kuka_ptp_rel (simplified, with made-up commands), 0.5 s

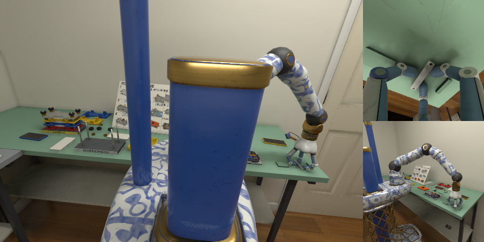R joints 52 61 -18 79 22 43 13, 311 -490 -1, -1 0 -100, 1 -100 0, 30, tips 0 -23 133, 20 11 132, -20 11 133. Torso joints 590. Base. Camera -432 29 504, 92 6 -40, 9 -100 5

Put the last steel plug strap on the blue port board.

PTP_REL {A1 -0.10, A2 -0.64, A3 -0.16, A4 0.21, A5 -0.13, A6 0.45, A7 0.06}
GRIP(27.1)
SET_thumb({thumb_x 0.0, thumb_y 3.0, thumb_z 0.8})
SET_index({index_x -2.6, index_y -0.6, index_z 0.6})
SET_middle({middle_x 2.8, middle_y -1.4, middle_z 0.1})
